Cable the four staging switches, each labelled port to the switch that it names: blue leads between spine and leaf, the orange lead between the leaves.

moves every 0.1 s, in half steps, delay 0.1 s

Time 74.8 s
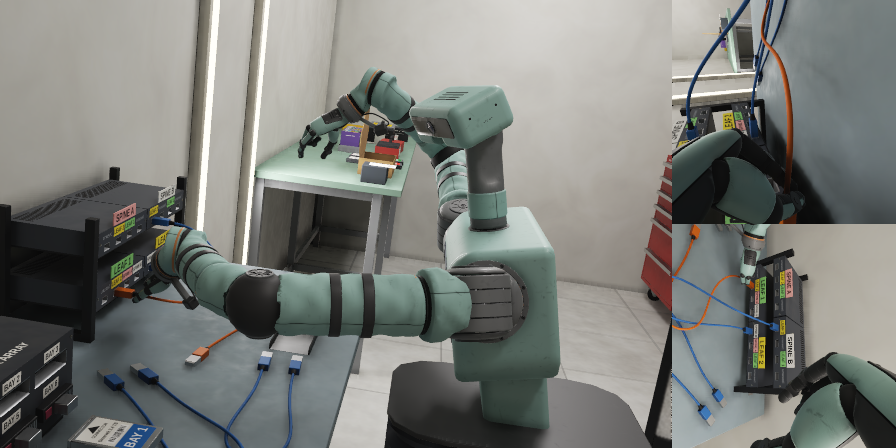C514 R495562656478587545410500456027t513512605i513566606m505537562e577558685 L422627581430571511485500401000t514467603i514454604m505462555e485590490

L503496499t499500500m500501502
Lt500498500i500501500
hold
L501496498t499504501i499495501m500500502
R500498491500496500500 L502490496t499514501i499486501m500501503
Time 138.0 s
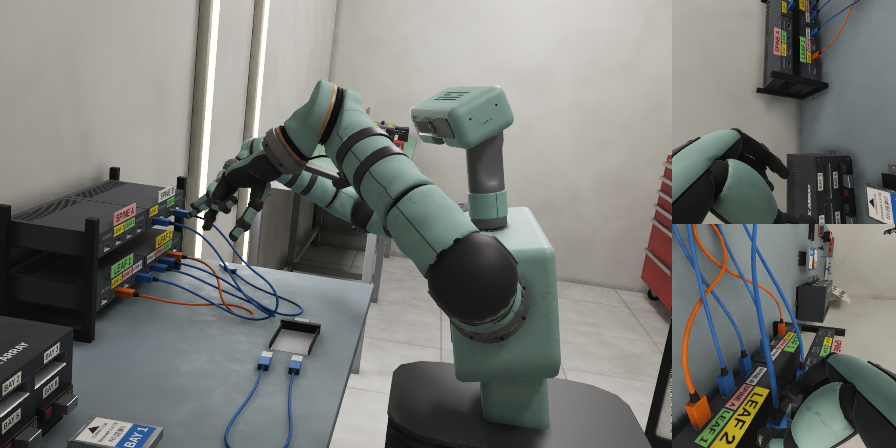C514 R434601648430571511485500401013t512521604i513558605m506536562e532596675 L470564484466587463573500432026t513487604i513434606m505463563e542556431

Ri500499500
hold
R497494501
R488492502
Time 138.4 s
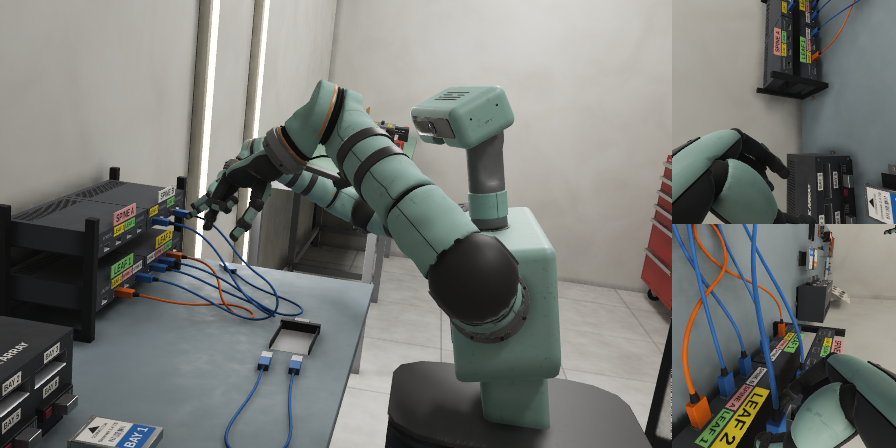C514 R434601648430571511485500401017t513519604i513560605m505536562e532596675 L470564484466587463573500432026t513487604i513434606m505463563e542556431

R487492501
hold
hold
hold
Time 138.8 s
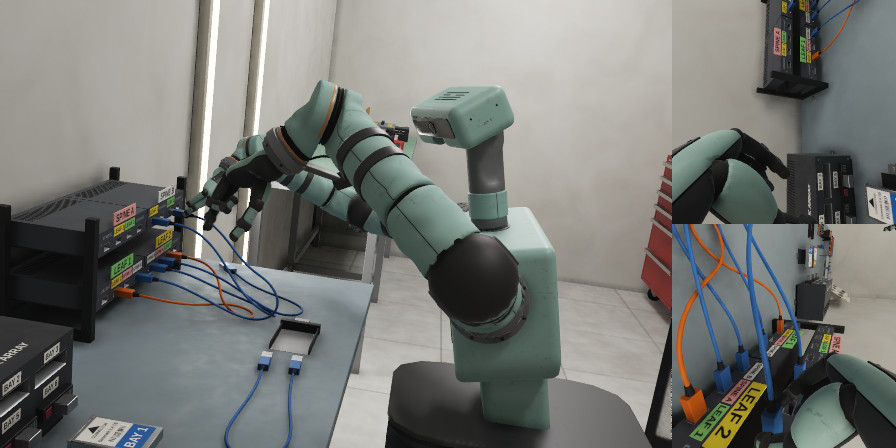C514 R431600648430571511485500401016t513519604i513559605m505536562e530595674 L470564484466587463573500432026t513487604i513434606m505463563e542556431

R519502497t500502500i500497500
R531506494t500507500i500491500e525506517
R523504497t500511500i501489500e517502512
R507500499t500503500i500496499e502500501
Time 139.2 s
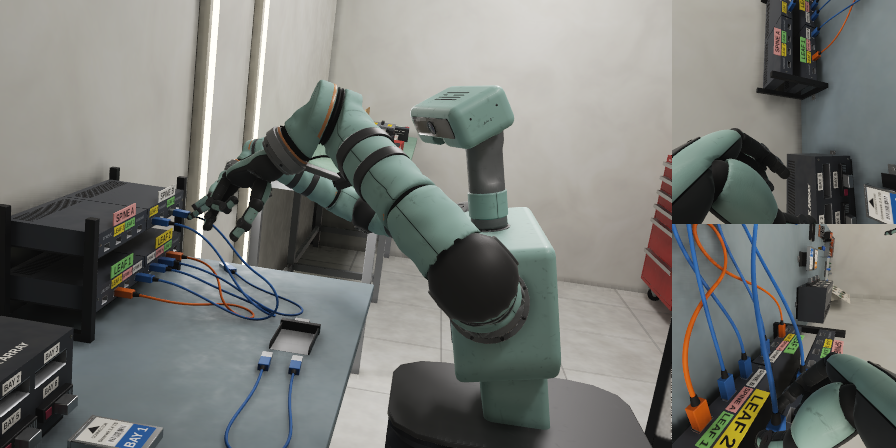C514 R435601647430571511485501401013t513521604i513557606m505536562e533596676 L470564484466587463573500432026t513487604i513434606m505463563e542556431

R499498497i500498499
Rt500502500
R498498499i500501500
R500496500
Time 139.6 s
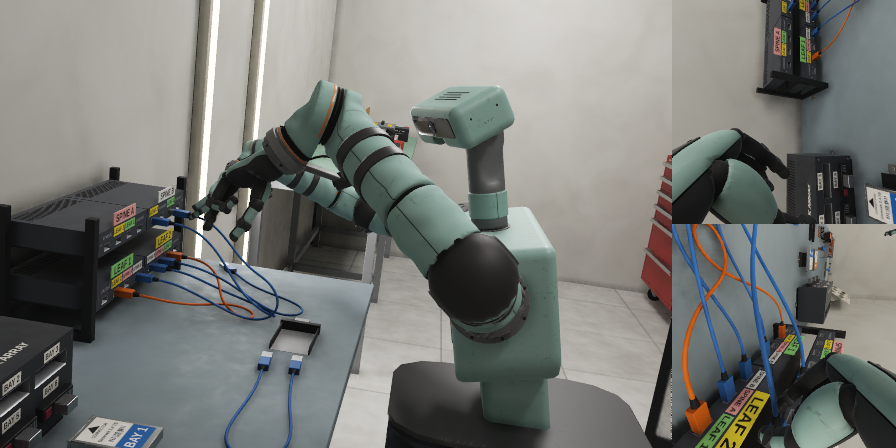C514 R435601647430571511485500401006t513526604i513551605m505536562e533596676 L470564484466587463573500432026t513487604i513434606m505463563e542556431

R497494501t500501500
R494494504t500503499i500496499m500500499
R491494505t501505498i501493498m500500497
R491494505
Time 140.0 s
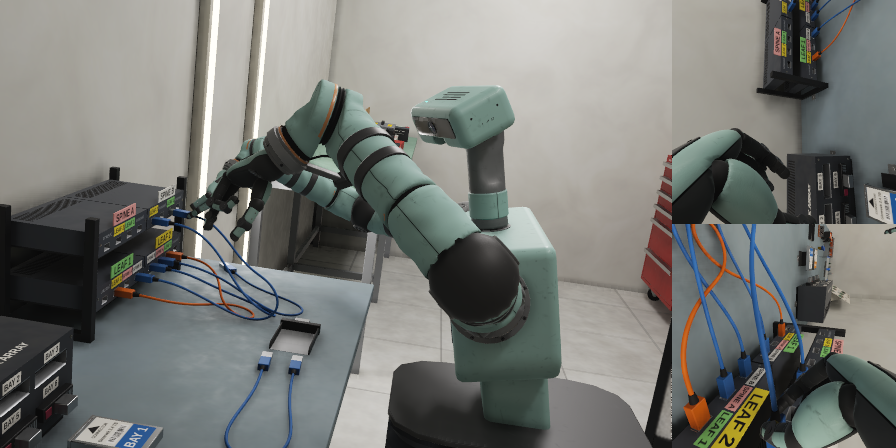C514 R434601647430571510486500401003t513529604i513551605m505537562e532595675 L470564484466587463573500432026t513487604i513434606m505463563e542556431

Rm500500497
Ri500496499m500500497
hold
R493500506m500500497
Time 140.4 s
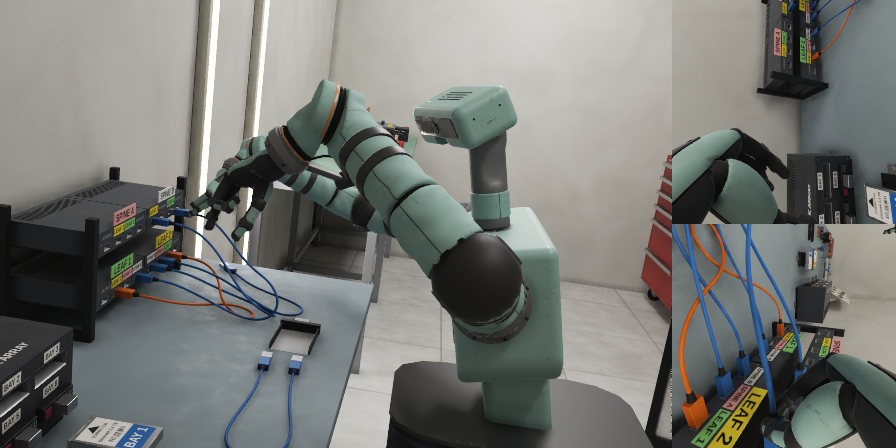C514 R433600647430571510486500401000t515530603i514549604m506537558e531595675 L470564484466587463573500432026t513487604i513434606m505463563e541556431

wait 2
R493500506m500501498
R491500507
R485500509
R481502509
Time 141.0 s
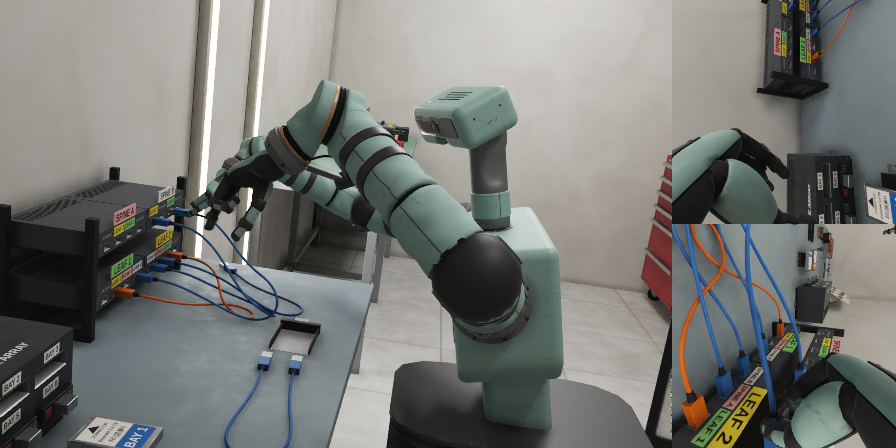C514 R433600648430571510486500401000t515530603i514549604m506538554e531595674 L470564484466587463573500432026t513487604i513434606m505463563e541555431

R478502510
R478504510
R485500509
hold
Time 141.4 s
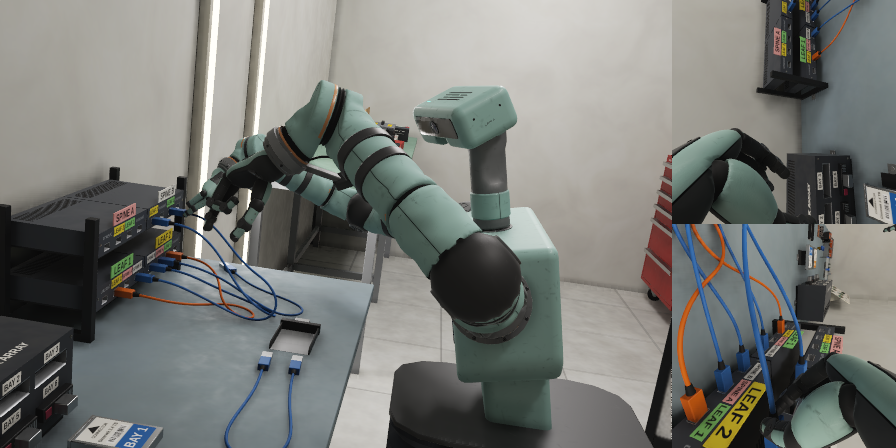C514 R431600648430571510486500401000t515531603i514549604m506538554e529595673 L470564484466587463573500432026t513487604i513434606m505463563e541555431

R496500505
R503500503
R506500501
R508500501
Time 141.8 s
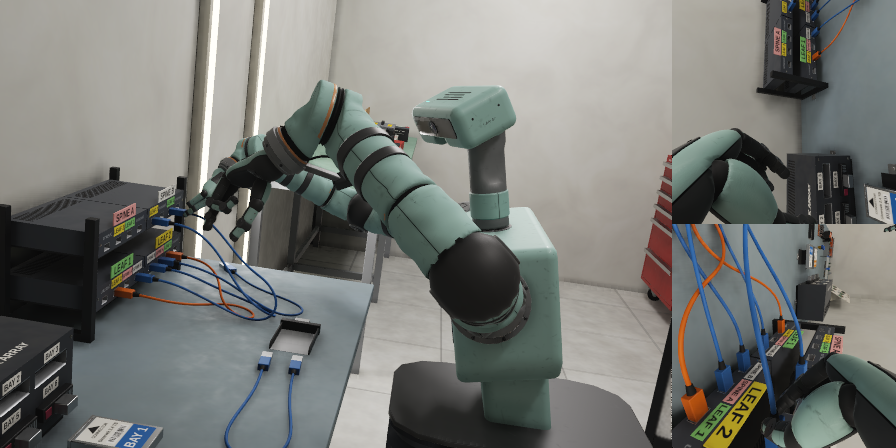C514 R431600648430571510486500401000t514531603i513549604m506538554e529595673 L469564484466587463573500432026t513487604i513434606m505463563e541555431

R508498501
hold
Rt500501500i501497499
Rt499499501i500499500m500499501
Rt499500500i500498499
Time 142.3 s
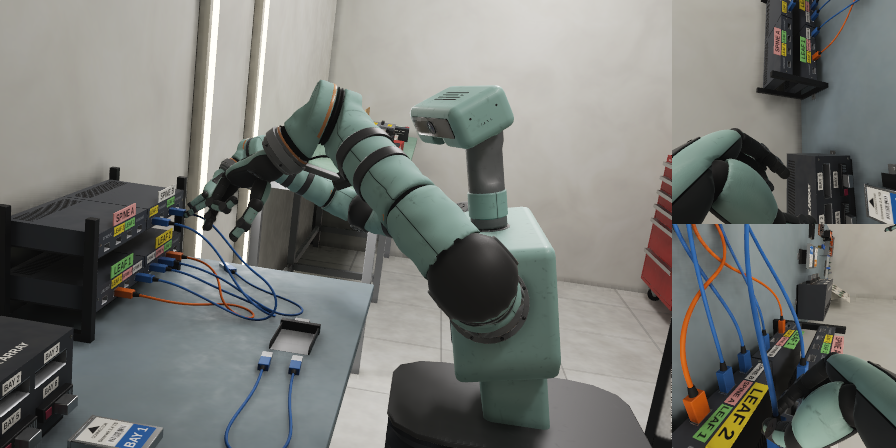C514 R432601648430571511485500401000t514531603i513550605m506538554e530595674 L470564484466587463573500432026t513487604i513434606m505463563e542556431

Ri500499500m500499502e494512493
Rt500501500i500498500e490522487
Re489522486
Rt500495501i500503500m500500502
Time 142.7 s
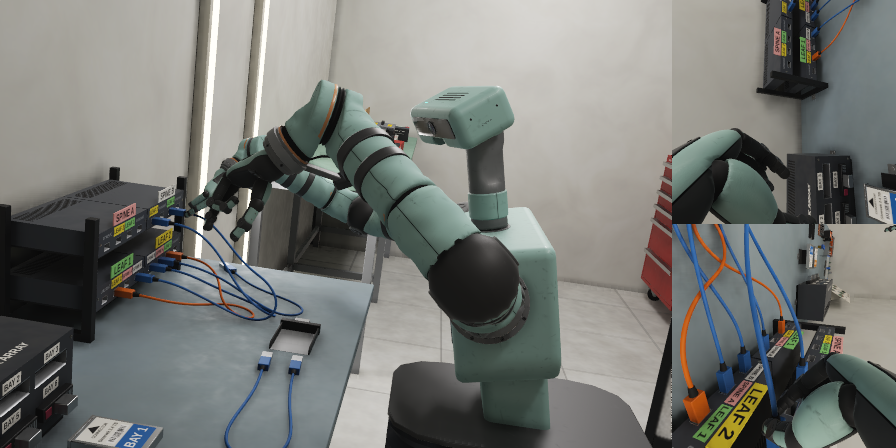C514 R432601648430571511485500401000t513531603i513550605m506537556e530597673 L470564484466587463573500432026t513487604i513434606m505463563e542556431

R504492500t500487501i500511500m500501503
R519470495t500483501i500516500m500500503
R537452485498504499500t500486500
R552446461498516499500t500491500m500500504
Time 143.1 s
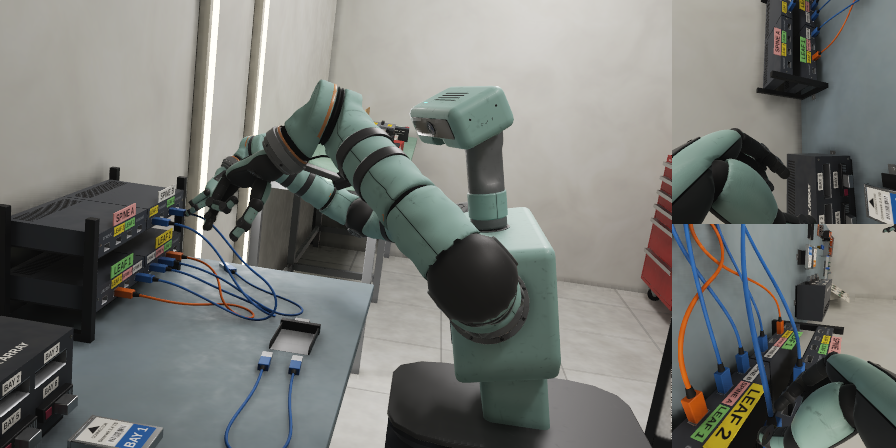C514 R433598648430571511485500401014t513521604i513558605m506537559e530597674 L470564484466587463573500432026t513487604i513434606m505463563e542556431

R558452438499526497500
R555468419499530497500
R549484408497530497500
R546494404497530497500e480478487
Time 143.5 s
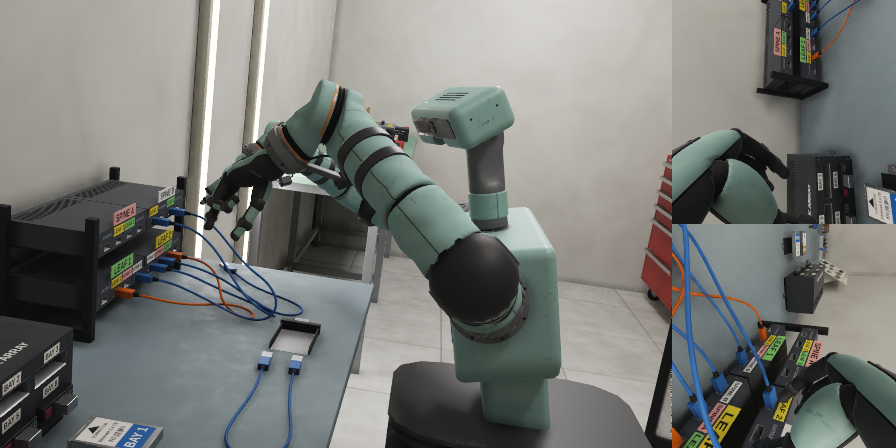C514 R445589636434572522468500405026t513513604i513566605m506537562e535591678 L470564484466587463573500432026t513487604i513434606m505463563e542556431

R544496404497530497500e465478476
R544496404497532497500e452472464
R544496404497532497500
R543496405495532496500
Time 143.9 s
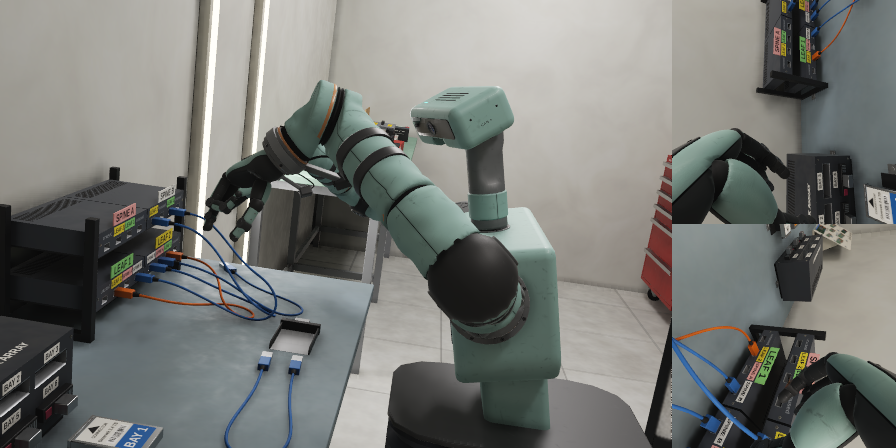C514 R455589615443573537446500416026t513512604i513566605m506537562e529585673 L470564484466587463573500432026t513487604i513434606m505463563e541556431

R543496405495532496500
R544496404495532496500
R544496404497532497500
R545496406496532498500e462416403
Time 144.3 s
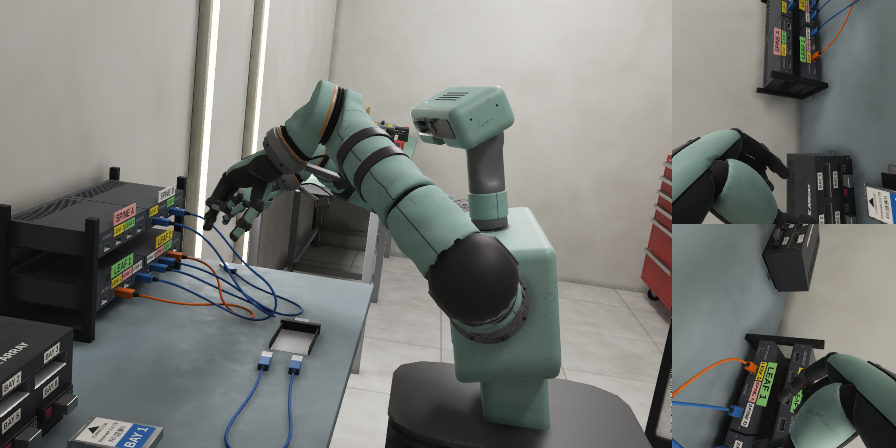C514 R464588594455575548427500431026t513512604i513566605m506537562e516573658 L470564484466587463573500432026t513487604i513434606m505463563e542556431

R545496406494532498500
R545494406494532498500
R545498406494532498500
R542506409494532498500
